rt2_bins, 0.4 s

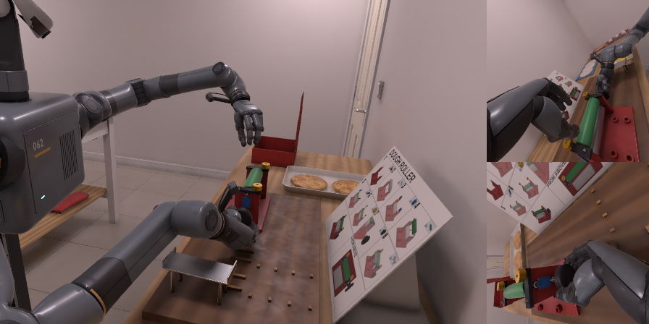R 550 53 82, 5 99 -15, 69 -14 -71, 47, tips 15 16 123, 26 78 125, 6 79 125, -14 43 57. L 559 265 229, 15 -34 -93, -41 83 -37, 40, tips 17 -19 124, 26 -76 124, 6 -75 124, -13 -40 67. Camera 523 -720 509, 3 94 -33, 100 0 7

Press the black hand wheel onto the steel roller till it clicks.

0 128 128 128 128 128 128 171 128 128 128 128 128 128 128 128 128 128 128 128 134 150 136 99 166 173 184 128 125 128 128 132 128 128 133 128 128 128 128
